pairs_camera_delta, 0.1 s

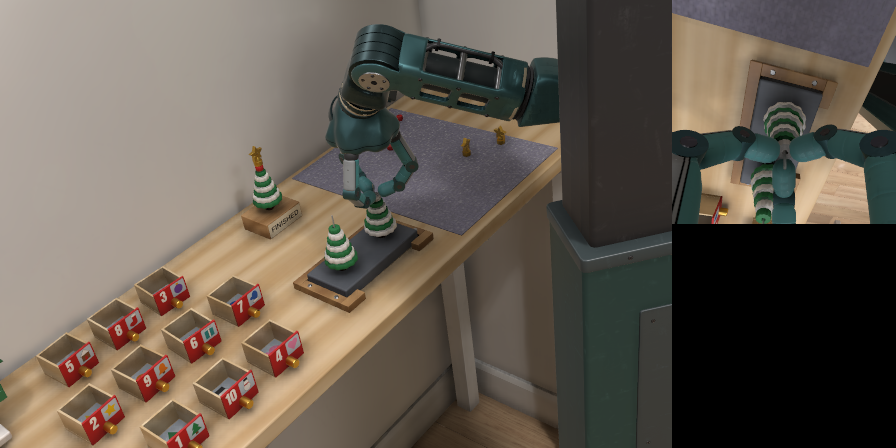R 54 -37 1219, 17 82 55, 53 40 -75, 10, tips 0 -13 136, 12 7 136, -11 6 136. Base. Camera 1592, -17 -81 -55

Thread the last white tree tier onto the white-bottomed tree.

position x=+0 y=+0 z=+0 grip=-10 thumb thumb_x=+0 thumb_y=+2 thumb_z=-1 index index_x=-2 index_y=-2 index_z=-2 middle middle_x=+2 middle_y=-1 middle_z=-2 | base forward=+0 left=+0 turn_left=+0.0
